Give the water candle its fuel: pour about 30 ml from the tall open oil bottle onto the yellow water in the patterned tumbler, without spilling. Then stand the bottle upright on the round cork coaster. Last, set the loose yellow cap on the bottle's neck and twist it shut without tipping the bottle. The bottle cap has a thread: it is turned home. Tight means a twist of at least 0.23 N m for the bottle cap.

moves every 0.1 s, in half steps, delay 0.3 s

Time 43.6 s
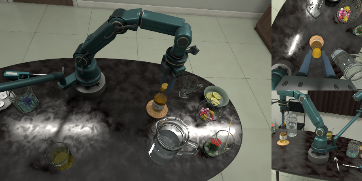C555 R541644352501600499541499409030

hold
hold
hold
R499514502
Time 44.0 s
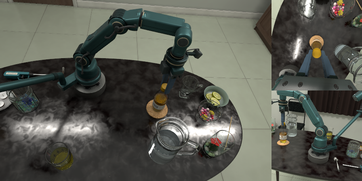C555 R541644352501600499525499403029

R500502500501502503511
R500500500
hold
hold
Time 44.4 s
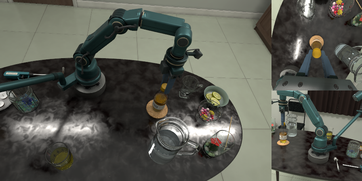C555 R541644352501600499524499403029

R500498500500498500500
R500492500500484500500
R500486500500464500500
R500480500500434500500
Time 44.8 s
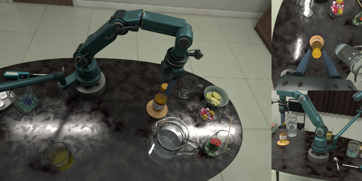C555 R541644352500600500523500403040

R500478500500408500500
R500480500500386500500
R500486500500378500481
R500492500500382500500
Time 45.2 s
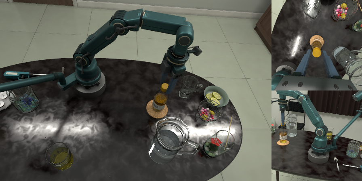C555 R541642352500600500542500409040

R500496500500394500500
R500500500500420500500
R500502500500446500500
R500506500500472500500
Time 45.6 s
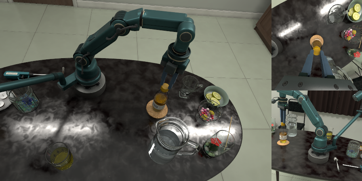C555 R541640352500600500590500457021

R500510500502488501500
R500512500
R500514500
R499518502
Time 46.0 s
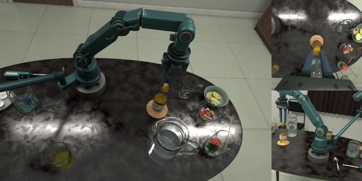C555 R541640352500600500600500495021

R499520502501500503500
R499524502
hold
hold
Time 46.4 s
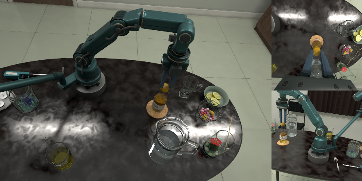C555 R541640352501600500600499497021

hold
R500526500501508504500
R500526500501518504500
R501528503501536504500
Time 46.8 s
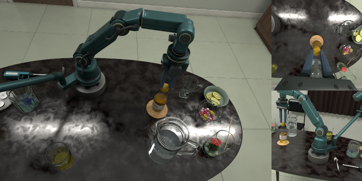C555 R541640352501600500600499497021

R501528503501552503500
R501528503501552503500
R502528501501542503500
R500528500501532503500
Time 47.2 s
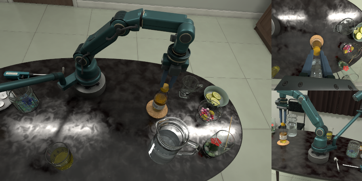C555 R541640352500600500599500488021

R500528500501528503500
R500528500501526503500
R502528501501526504500
R501528503501528504500
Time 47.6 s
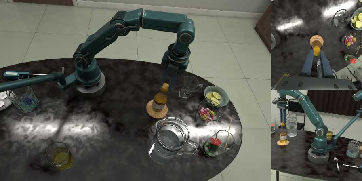C555 R541640352500600500593500464021

R501528503501528503500
R499528502501528503500
R500528500501526503500
R502528501501526503500
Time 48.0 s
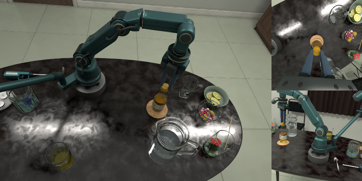C555 R541640352500600500587500451021

R502528501501526503500
R502528501501524503500
R502528501501522504500
R500528500501520504500
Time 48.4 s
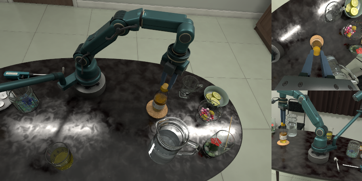C555 R541640352500600500579500439021

R500528500501520504500
R500528500501518503500
R500528500501518503500
R499528502501520503500
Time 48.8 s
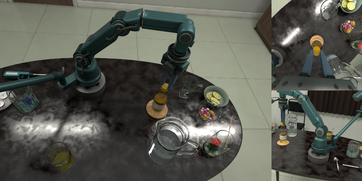C555 R541640352500600500572500430021

R499528502501520504500
R499528502501516504500
hold
hold
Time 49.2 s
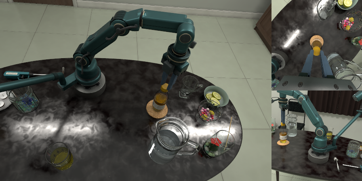C555 R541640352501600500565500424021

hold
R502514501502502501500
R499502502500502500500
R497488501498502493500
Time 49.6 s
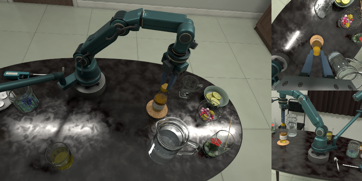C555 R541640352500600500560500420021

R495474503494502486523
R486460504491502474500
R477456507488502465518
R467456511487500460500
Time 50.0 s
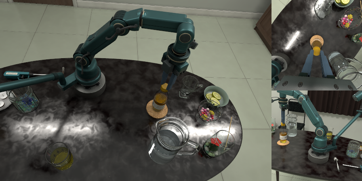C555 R541640352501600500560499420021

R460462513486500460511
R460470514488500465500
R464478514490500472512
R474484510493500481500
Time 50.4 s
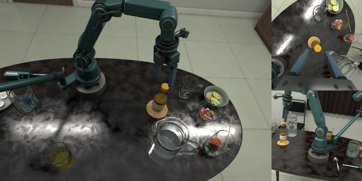C555 R537633353520598494558483420057

R481490507496500486500
R489494503
hold
hold
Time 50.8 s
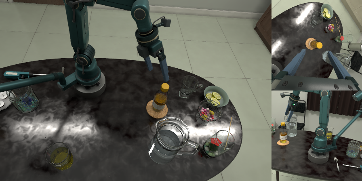C555 R531628355539591487553467422080

hold
hold
hold
hold
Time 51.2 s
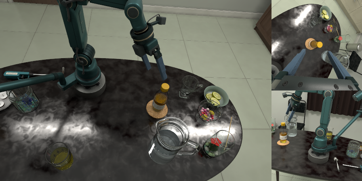C555 R530627356542590487552464422080

hold
hold
hold
hold
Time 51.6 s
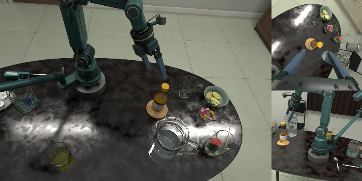C555 R530627356542590487552465422080

hold
hold
hold
hold
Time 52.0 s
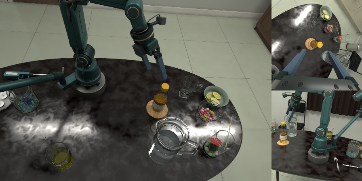C555 R530627356541590487552465422080

hold
hold
hold
hold
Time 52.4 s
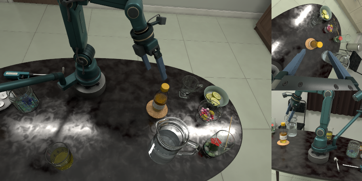C555 R530627356541590487552465422080

done
